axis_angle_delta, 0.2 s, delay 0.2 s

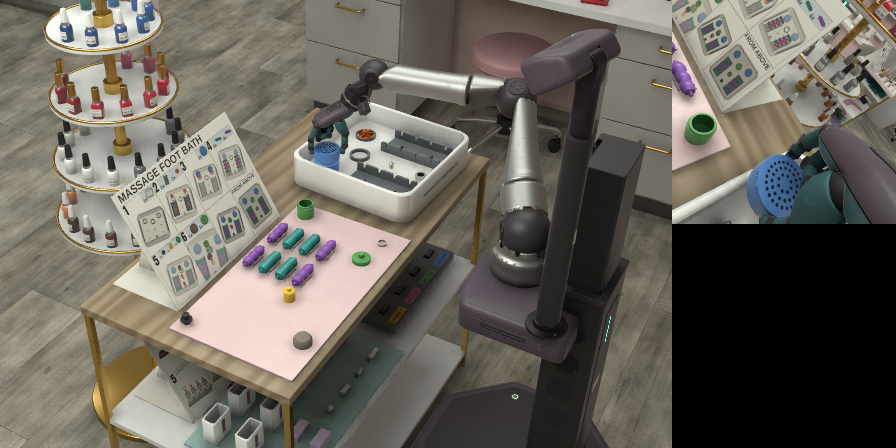R 643 -118 128, 0 0 -100, 86 51 0, 40, tips 15 12 124, 15 88 126, 6 45 63, -10 43 56, -22 42 51. Base. Camera -449 1700 1474, 41 -69 -60, -86 -51 0

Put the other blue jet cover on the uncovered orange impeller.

position: 1.4 -12.1 -0.6; rotation: -0.82 0.45 -0.36 0.1; gripper: 2.5; thumb: 0.0 1.5 -0.1; index: 0.1 -1.6 -0.1; middle: 0.0 -0.1 0.0; ring: 0.0 0.0 0.0; little: 0.0 0.0 0.0
base: 0.0 0.0 0.0
